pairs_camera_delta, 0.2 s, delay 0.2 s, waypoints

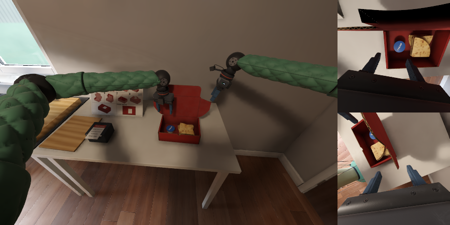R 262 -97 737, -32 73 60, 33 -51 80, 70. L -23 -10 765, 6 78 63, 93 18 -31, 70. Base. Head 5 38. Camera 640, 0 -78 -62

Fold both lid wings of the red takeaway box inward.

R: position x=-20 y=+38 z=+39 rotation rx=+1.2 ry=-3.7 rz=-1.8 | L: position x=-72 y=-74 z=-30 rotation rx=+2.5 ry=+28.2 rz=+13.1 | base forward=+0 left=+0 turn_left=+0.0 | head pan=-0.5 tilt=+0.2
